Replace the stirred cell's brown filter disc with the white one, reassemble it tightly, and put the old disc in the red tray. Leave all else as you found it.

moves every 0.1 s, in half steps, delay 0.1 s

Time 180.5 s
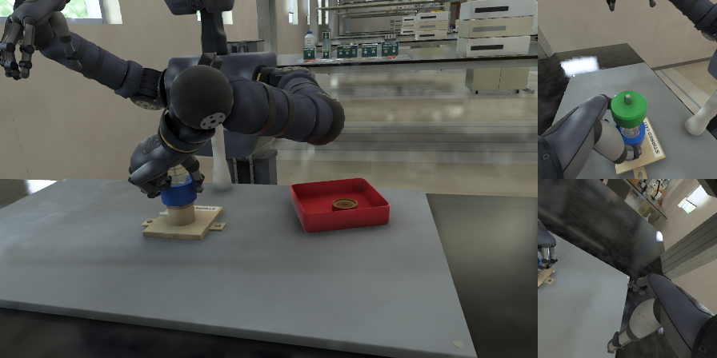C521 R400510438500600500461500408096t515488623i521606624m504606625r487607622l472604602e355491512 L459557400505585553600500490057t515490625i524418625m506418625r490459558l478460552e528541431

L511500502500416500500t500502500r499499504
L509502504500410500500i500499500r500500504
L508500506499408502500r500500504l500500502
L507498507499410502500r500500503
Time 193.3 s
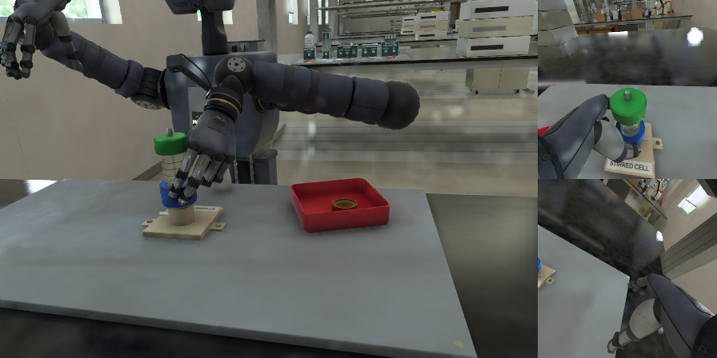C521 R401510438500600500461500408096t515488623i521606624m504606625r487607622l472604602e355491512 L460558401448585493486500599050t515485625i524420625m507419626r490460566l478461559e560538444

L497502493500580500500t502468491i498516497m499517495r500500497
L497500493502582501500t501472494m500516497r500500497l500500498
L496500492502582501500t501477495i499514498m500514497r500500497l500500498
L495500494501582503500t500484497i500510499m501510498r500500497l500500498
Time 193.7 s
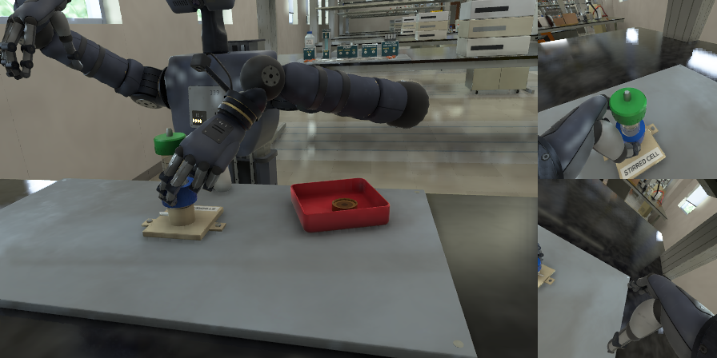C521 R401510438500600500461500408096t515488623i521606624m504606625r487607622l472604602e355491512 L460558401455585526549499587048t515484624i523421625m506421625r490460561l479460556e562539446

L493500495499584502500t500488499i500508500m501508499r500500497l500499498
L493500495500584500500t500491499i499506500m500506499l500499498
L492500497500586500500t500492499r500499498l500499498
L491500499500584500500t500490499i499506499l500499498
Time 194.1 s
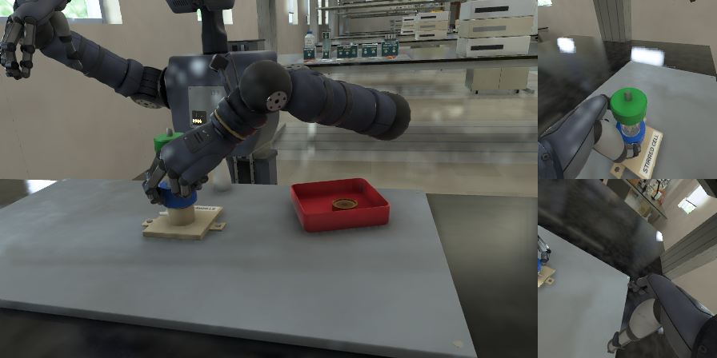C521 R401510437500600500461500408096t515488623i521606624m504606625r487607622l472604602e355491512 L460558400478585548591499542050t515485625i524421626m506420625r490460558l479459553e545542436

L492500502500578500500t500486498i500508499m500508499e388482462
L494500501500564500500t500492499i500504499m500504499
L496498502498544499500t500499500i500499500m500499500r500501501l500501501
Lt500501500i500498500m500498500
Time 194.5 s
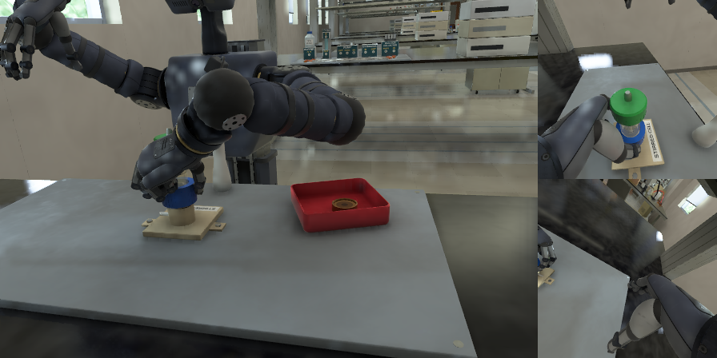C521 R401510437500600500461500408096t515488623i521606624m504606625r487607622l472604602e355491512 L459558400503584553600500494050t515486624i524421625m506421625r491459557l478458551e527540431

L503500502498494499500t500502500i500496500m500496500
L507500500500468500500t500503500i500495500m500496500
L508500498500446500500t501505500i500495500m500496500r500500502l501500502
L510500500500430500500t501503500r500500503l501502503e608514533
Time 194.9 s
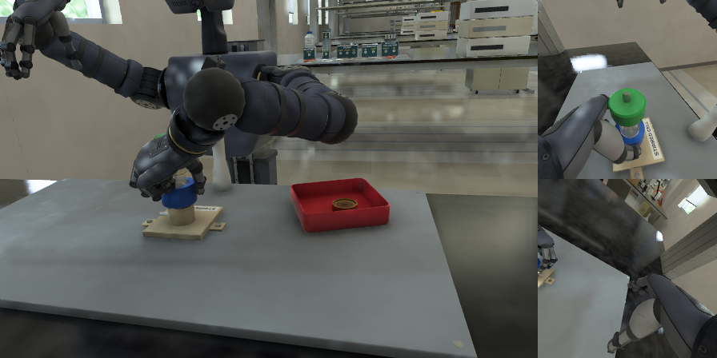C521 R401510438500600500461500408096t515488623i521606624m504606625r487607622l472604602e355491512 L459558400503585553600500496057t514489624i524417625m506417625r491460558l478459552e528540431

L509500504500420500500i500499500r500501503l501502503e616506543
L508500506499416502500r500500502l500502503e608496547
L505500506499416502500r500500502l500500502
L505498506500416500500r500500502l500500502
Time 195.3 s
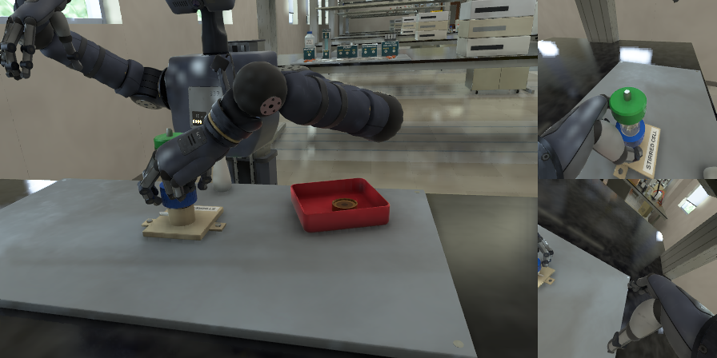C521 R401510438500600500461500408096t515488623i521606624m504606625r487607622l472604602e355491512 L460558400470585543582500557062t515492624i524415625m506415625r491461562l479462556e556541442

L504498508500418500500r500500502
L503500509500420500500r500500502l500500502
L500500510500422500500
L500500507500422500500t500495500i500505500m501505500r499499502
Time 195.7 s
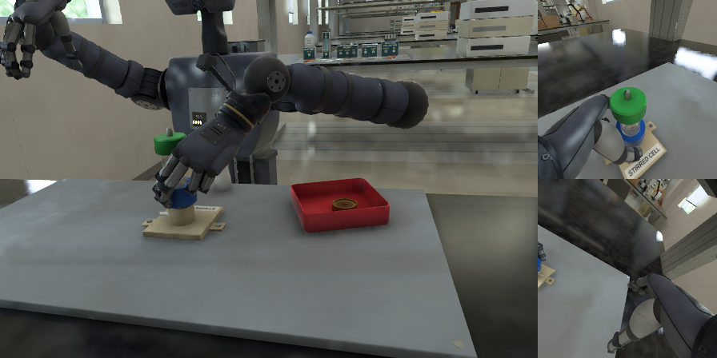C521 R401510438500600500461500408096t515488623i521606624m504606625r487607622l472604602e355491512 L461558401453585521541500591062t515492624i524415625m506415625r491461564l479462558e564538447

L498500506499424502500
L499498504499432502500t500495500i500505500m500505500
L501498503500452500500t500496500i500499500m499500500
L499500502500474500500t500496500i500499500m500499500
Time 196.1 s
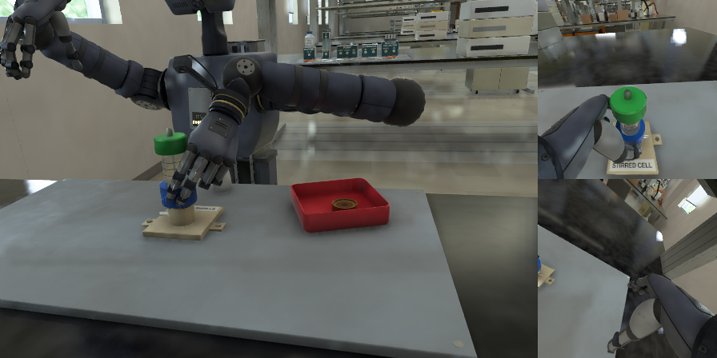C521 R401510437500600500461500408096t515488623i521606624m504606625r487607622l472604602e355491512 L461558402448585490483501599053t515487624i524419625m506419625r490460566l478461559e559536443

L500500500500500500500i500503500m500503500
L501502498503526499500t501480497i499512499m500511498r500500498l501499498
L502502494503550499500t502466491i498519497m500518495r500500497e536498525
L500502493501566498500t502463489i498519497m500519495l501499497
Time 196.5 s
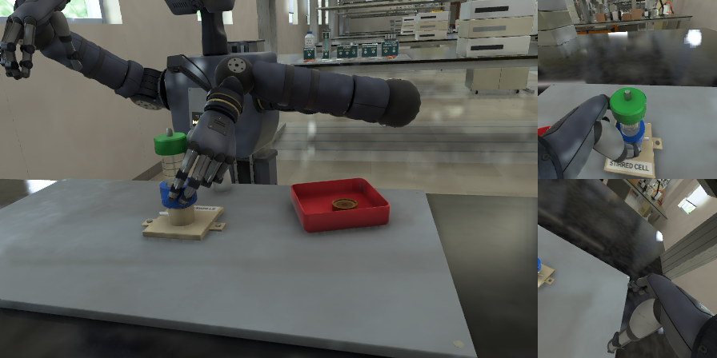C521 R401510438500600500461500408096t515488623i521606624m504606625r487607622l472604602e355491512 L460558402448585492485500599050t516485625i524420625m506420625r490460565l479461559e560537444

L500502493500576500500t502466491r500500497
L498500492502578501500t501472493i499515498m499515497r500500497l500500498
L497500491501578503500t500477495i499513498m499513497r500500497l500500498
L496500492499580502500t499484497i499509499m500509498r500500497l500500498
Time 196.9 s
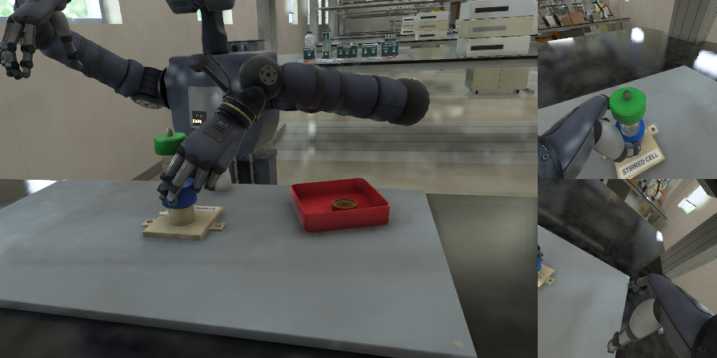C521 R401510438500600500461500408096t515488623i521606624m504606625r487607622l472604602e355491512 L460558401452585520537499593048t516484625i524421625m506421625r490460562l479460556e564537447

L496500492500582500500t499489498i499506499m500507499l500499498
L495500494500584500500t499491499i499505500m500506500r500499497l500499498
L493500495500584500500t499492499i499504500m500505500l500499498
L492500497500582500500t499487498i499506499m500506499l500499498
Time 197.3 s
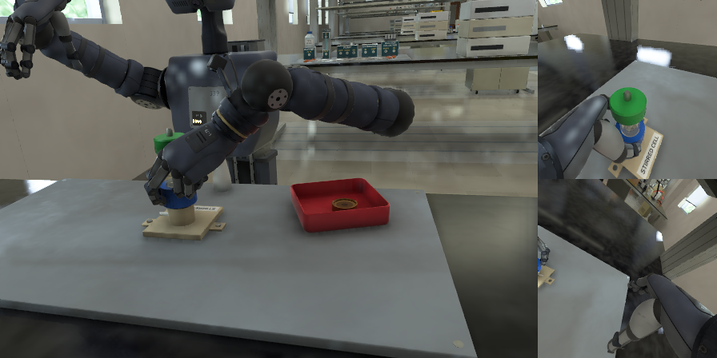C521 R401510438500600500461500408096t515488623i521606624m504606625r487607622l472604602e355491512 L460558400472585544584499555050t516485624i524421625m506421625r490460559l478459553e553541440

L491500499500578500500t499484498i499508499m500508498r500499499e393488461
L493500500500568500500t500488499i500505500m500506499e401480471
L496500499500550500500t500497500i500501500m500501500l500500501
L497500501498532499500t500501500i500498500m500499500r500501501
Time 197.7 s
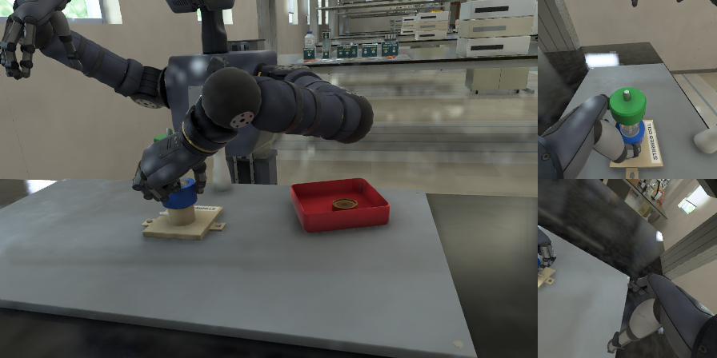C521 R401510437500600500461500408096t515488623i521606624m504606625r487607622l472604602e355491512 L460558400502585553600500496050t515486625i524421626m506421625r490458557l478458551e527539430

L499500502498514499500t500502500i500497500m500497500
Lt500503500i500496500m500496500
Lt500504500i500495500m500495500l500501500
Lt499504500r500500502l500500501
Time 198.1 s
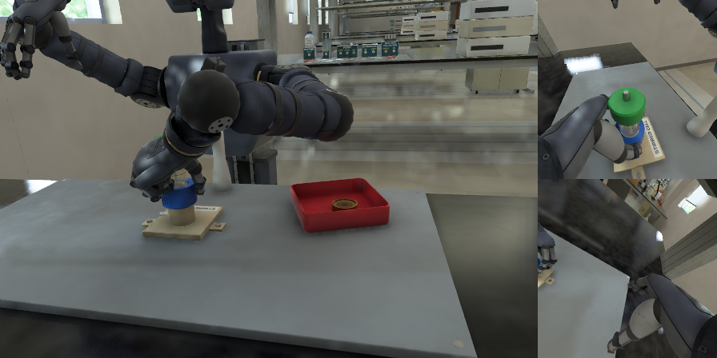C521 R401510438500600500461500408096t515488623i521606624m504606625r487607622l472604602e355491512 L460558401507585552599500486057t516489625i524417626m506418625r490459558l478459552e524538430

Lr500500506l501502505
L500498500500498500500t499501500l501501504
L503498499500486500500r500500504l500500503
L506500499500470500500r500500502l500500502
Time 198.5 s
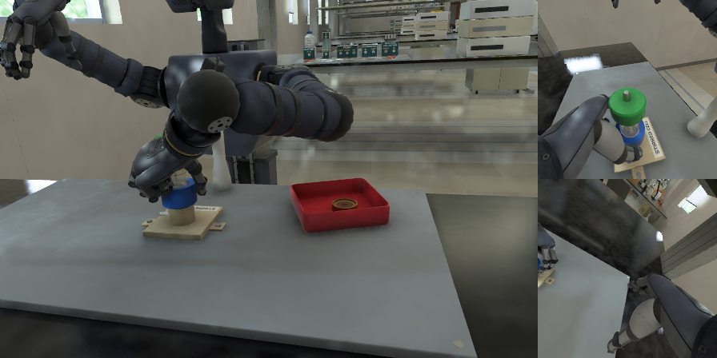C521 R401510438500600500461500408096t515488623i521606624m504606625r487607622l472604602e355491512 L459558400507585552599500488062t515492625i524415625m506415625r490460563l478460556e526538430

L507502500500444500500r500500502
L509500501500424500500r500500502e614510535
L512498503499412502500l501500501
L511498505499408502500
